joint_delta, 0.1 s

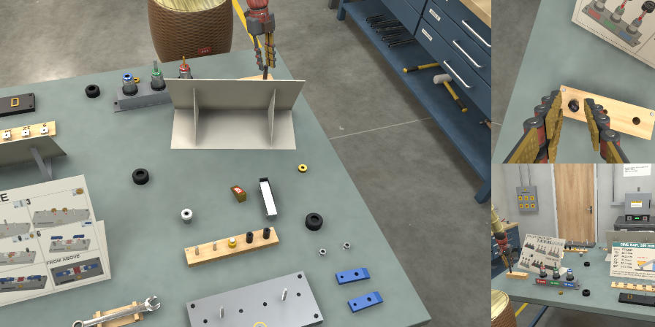R joints -13 1 39 104 1 17 -1, 560 125 102, 30 7 -95, 24 -97 0, 29. Torso joints 261. Base. Camera 1791 -471 1146, -59 26 -76, 36 93 4

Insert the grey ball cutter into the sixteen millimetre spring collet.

R500505510502502477497500 B500500500
